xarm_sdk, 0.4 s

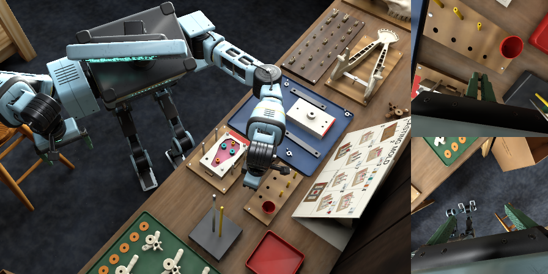R 381 -322 279, 0 0 -100, 0 -100 0, 110. L 646 167 80, 0 0 -100, 63 -78 0, 9. Base. Camera 1021 -187 1201, -47 22 -85, 45 89 -1
right.set_servo_cartesian([380.6, -322.3, 278.6, 180.0, 0.0, 0.0])
right.set_gripper_position(850)
left.set_servo_cartesian([646.3, 166.9, 80.5, 180.0, -0.3, 39.0])
left.set_gripper_position(67)
base.move(0.0, 0.0, 0.0)

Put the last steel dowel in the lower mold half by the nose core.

right.set_servo_cartesian([380.4, -322.5, 278.9, 180.0, -0.1, 0.0])
left.set_servo_cartesian([574.6, 129.1, 132.9, 180.1, -0.1, 39.0])
left.set_gripper_position(0)
base.move(0.0, 0.1, 0.0)
